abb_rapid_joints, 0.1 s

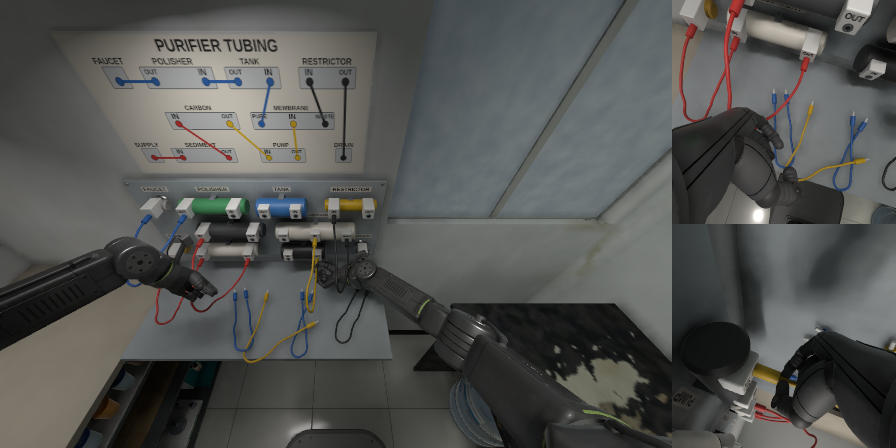R joints 41 11 -63 51 114 -32 106, 581 76 123, 43 89 17, -7 22 -97, 0, tips 14 33 89, 16 47 91, 5 38 53, -8 36 47, -18 35 43. L joints 38 78 -55 111 86 -63 85, 418 299 232, -21 -71 -67, -55 -48 68, 14, tips 14 -21 90, 14 -58 91, 5 -36 63, -8 -34 55, -18 -33 50. Torso joints 851. Base. Head 0 44. Camera 127 2 746, 73 0 -69, 0 -100 0
T_ROB_R: MoveAbsJ [40.6,10.9,-63.4,51.3,114.2,-31.6,105.8], vmax, fine, tool0;
T_ROB_R: g_MoveTo 0.0;
T_ROB_R: Set_thumb [14.3,32.9,89.4];
T_ROB_R: Set_index [15.6,46.7,90.8];
T_ROB_R: Set_middle [5.3,37.6,52.8];
T_ROB_R: Set_ring [-8.4,35.8,47.3];
T_ROB_R: Set_little [-18.3,35.4,42.8];
T_ROB_L: MoveAbsJ [38.5,78.2,-54.6,111.2,85.7,-62.9,84.5], vmax, fine, tool0;
T_ROB_L: g_MoveTo 13.9;
T_ROB_L: Set_thumb [14.1,-20.8,90.4];
T_ROB_L: Set_index [14.3,-58.3,91.3];
T_ROB_L: Set_middle [5.1,-36.2,62.6];
T_ROB_L: Set_ring [-8.4,-33.9,55.5];
T_ROB_L: Set_little [-17.7,-33.3,49.9];
Set_torso [850.6];
Set_base [0.0,0.0,0.0];
Set_head [-0.1,43.5];

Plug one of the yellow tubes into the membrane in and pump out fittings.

T_ROB_R: MoveAbsJ [38.4,15.9,-64.4,59.0,112.9,-29.6,108.7], vmax, fine, tool0;
T_ROB_R: g_MoveTo 0.4;
T_ROB_R: Set_thumb [14.8,29.8,88.9];
T_ROB_R: Set_index [15.6,49.7,89.4];
T_ROB_R: Set_middle [5.3,36.6,59.0];
T_ROB_R: Set_ring [-8.4,34.7,52.2];
T_ROB_R: Set_little [-17.8,33.9,46.9];
T_ROB_L: MoveAbsJ [29.8,78.1,-59.1,119.8,58.2,-50.7,112.1], vmax, fine, tool0;
T_ROB_L: g_MoveTo 14.3;
T_ROB_L: Set_thumb [14.1,-20.7,90.5];
T_ROB_L: Set_middle [5.1,-36.2,61.9];
T_ROB_L: Set_ring [-8.4,-33.9,56.0];
T_ROB_L: Set_little [-17.4,-33.3,50.1];
Set_base [0.6,0.1,0.0];
